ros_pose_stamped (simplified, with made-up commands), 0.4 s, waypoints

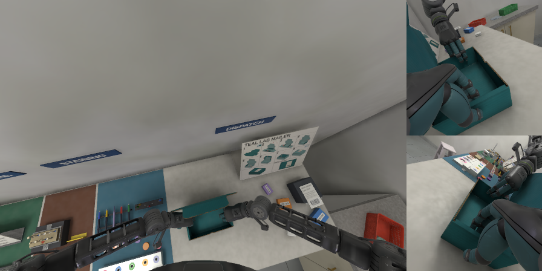R 138 -139 53, -2 5 -100, -24 97 5, 36, tips 15 21 124, 24 72 125, 7 72 125, -10 40 66. L 96 80 58, -21 -10 -97, -22 97 -5, 8, tips 15 -31 123, 23 -54 125, 6 -53 124, -10 -43 55. Base. Head 0 66. Camera 219 0 906, 41 0 -91, 0 -100 0
right_pose: {position: {x: 0.1377, y: -0.1388, z: 0.0529}, orientation: {x: 0.123, y: -0.992, z: -0.026, w: 0.006}}
right_gripper: {position: 0.0357}
right_thumb: {thumb_x: 0.0152, thumb_y: 0.0213, thumb_z: 0.1243}
right_index: {index_x: 0.0239, index_y: 0.0721, index_z: 0.1252}
right_middle: {middle_x: 0.0066, middle_y: 0.0720, middle_z: 0.1249}
right_ring: {ring_x: -0.0100, ring_y: 0.0399, ring_z: 0.0655}
left_pose: {position: {x: 0.0962, y: 0.0797, z: 0.0585}, orientation: {x: 0.105, y: -0.987, z: 0.039, w: 0.112}}
left_gripper: {position: 0.0079}
left_thumb: {thumb_x: 0.0148, thumb_y: -0.0305, thumb_z: 0.1235}
left_index: {index_x: 0.0231, index_y: -0.0539, index_z: 0.1252}
left_middle: {middle_x: 0.0058, middle_y: -0.0530, middle_z: 0.1243}
left_ring: {ring_x: -0.0099, ring_y: -0.0427, ring_z: 0.0553}
base: {forward: 0.0000, left: 0.0000, turn_left: 0.000}
head: {pan: 0.000, tilt: 1.151}

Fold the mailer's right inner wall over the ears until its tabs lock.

right_pose: {position: {x: 0.1377, y: -0.1390, z: 0.0535}, orientation: {x: 0.123, y: -0.992, z: -0.026, w: 0.006}}
right_thumb: {thumb_x: 0.0151, thumb_y: 0.0214, thumb_z: 0.1243}
right_index: {index_x: 0.0239, index_y: 0.0720, index_z: 0.1252}
right_middle: {middle_x: 0.0066, middle_y: 0.0727, middle_z: 0.1253}
right_ring: {ring_x: -0.0099, ring_y: 0.0399, ring_z: 0.0656}
left_pose: {position: {x: 0.0934, y: 0.0792, z: 0.0604}, orientation: {x: 0.108, y: -0.987, z: 0.036, w: 0.111}}
left_gripper: {position: 0.0365}
left_thumb: {thumb_x: 0.0153, thumb_y: -0.0213, thumb_z: 0.1244}
left_index: {index_x: 0.0230, index_y: -0.0720, index_z: 0.1251}
left_middle: {middle_x: 0.0068, middle_y: -0.0722, middle_z: 0.1246}
left_ring: {ring_x: -0.0098, ring_y: -0.0411, ring_z: 0.0623}
base: {forward: 0.0000, left: -0.0002, turn_left: 0.000}
